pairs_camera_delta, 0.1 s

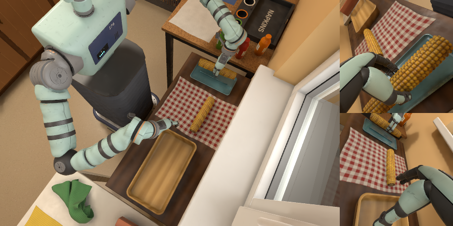R -24 66 864, 1 34 94, 90 -42 14, 81, tips 13 -10 103, 18 89 104, 3 90 105. L 242 -221 1053, 11 16 98, 46 -88 9, 38, tips 13 -14 105, 18 -65 105, 4 -65 106. Base. Camera 984, -1 -34 -94

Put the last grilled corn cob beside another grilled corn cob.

R: position x=-1 y=+0 z=+0 thumb thumb_x=+0 thumb_y=+0 thumb_z=+0 index index_x=+0 index_y=+0 index_z=+0 middle middle_x=+0 middle_y=+0 middle_z=+0 | L: position x=-14 y=+13 z=-20 rotation rx=-1.5 ry=-3.1 rz=-8.4 grip=-15 thumb thumb_x=+2 thumb_y=-19 thumb_z=-4 index index_x=+0 index_y=+13 index_z=-3 middle middle_x=+0 middle_y=+7 middle_z=-2 | base forward=+0 left=+0 turn_left=+0.0
